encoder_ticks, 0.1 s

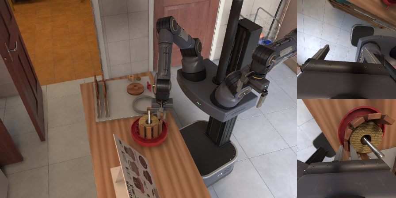R joints -31 53 6 88 -27 55 -4, 444 62 145, 0 -1 -100, 84 -54 0, 21. L joints -4 -33 -10 110 -25 100 -9, 181 361 404, 0 -1 -100, 0 -100 1, 110. Torso joints 531. Base. Camera 1014 874 1233, -37 -62 -69, -85 52 0
1698,2654,2120,3046,1741,2674,2006,21,2006,1669,1939,3304,1759,3181,1940,110,531,0,0,2048

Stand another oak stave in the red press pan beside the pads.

1729,2576,2125,3117,1743,2669,1978,21,2006,1669,1939,3304,1759,3181,1940,110,531,0,0,2048
